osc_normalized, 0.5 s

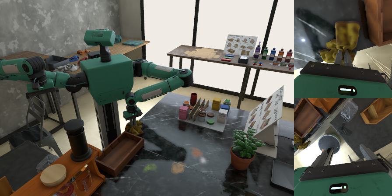R 383 -429 355, 0 0 -100, 0 -100 0, 110. L 356 36 30, 0 1 -100, -2 -100 -1, 8. Base. Camera 1383 -400 863, -77 41 -49, 49 87 -3

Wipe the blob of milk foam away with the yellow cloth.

[0.002, -0.001, -0.001, 0.000, 0.000, 0.000, -1.00, 0.364, 0.066, -0.001, 0.000, 0.000, 0.000, 0.93, 0.000, 0.000, 0.000]
